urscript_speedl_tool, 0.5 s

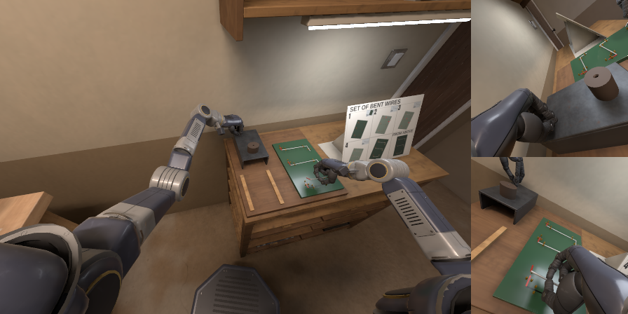R 339 547 360, -21 98 -3, -16 -1 99, 0, tips 18 38 106, 20 51 108, 6 45 63, -10 42 56, -22 42 51. L 17 524 611, 25 95 15, -84 30 -46, 0, tips 15 -49 121, 22 -54 127, 4 -49 124, -12 -51 122, -27 -53 109. Base. Camera 622, 0 75 66, 100 0 0

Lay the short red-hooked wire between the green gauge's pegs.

speedl(in_tool([-0.014, -0.013, 0.016, -0.05, -0.08, -0.10]), a=5) # right
rq_move(253) # right
set_thumb([0.000, 0.000, 0.000]) # right
set_index([0.000, 0.000, 0.000]) # right
set_middle([0.000, 0.000, 0.000]) # right
set_ring([0.000, 0.000, 0.000]) # right
set_little([0.000, 0.000, 0.000]) # right
speedl(in_tool([0.000, 0.000, 0.000, 0.00, 0.00, 0.00]), a=5) # left
rq_move(255) # left
set_thumb([0.000, 0.000, 0.000]) # left
set_index([0.000, 0.000, 0.000]) # left
set_middle([0.000, 0.000, 0.000]) # left
set_ring([0.000, 0.000, 0.000]) # left
set_little([0.000, 0.000, 0.000]) # left
set_base([0.000, 0.000, 0.000])
